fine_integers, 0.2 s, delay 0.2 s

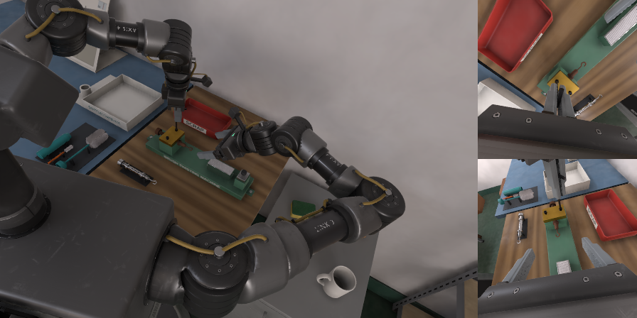R 506 -150 127, 21 74 -64, 96 -28 0, 92. L 571 -22 143, 0 -1 -100, -97 -24 0, 5. Base. Camera -79 -260 790, 64 2 -76, 21 -96 16
50572,-14969,12724,-19671,-14794,-9198,9229,57146,-2166,14267,24733,-19290,40,457,0,0,0

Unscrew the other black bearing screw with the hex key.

50623,-14968,12714,-19672,-14792,-9192,9229,57586,-1814,14057,30900,-5583,65,17,-1,-1,5
